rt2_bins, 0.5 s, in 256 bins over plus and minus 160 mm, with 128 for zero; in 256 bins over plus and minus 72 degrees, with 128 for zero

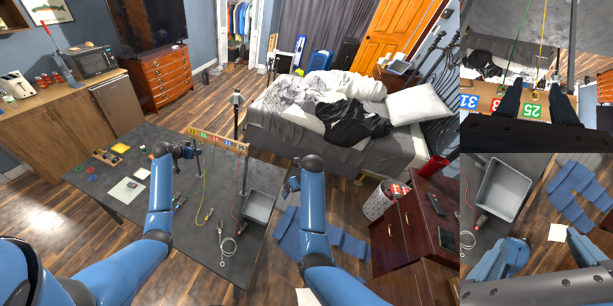R 593 -225 291, 14 0 -99, 38 -92 5, 94. L 722 258 378, 73 -28 -63, 36 93 0, 44. Base. Camera 112 10 975, 71 9 -69, 12 -99 0

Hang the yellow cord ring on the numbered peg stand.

0 128 128 128 128 128 128 0 169 115 128 128 128 129 136 128 128 128
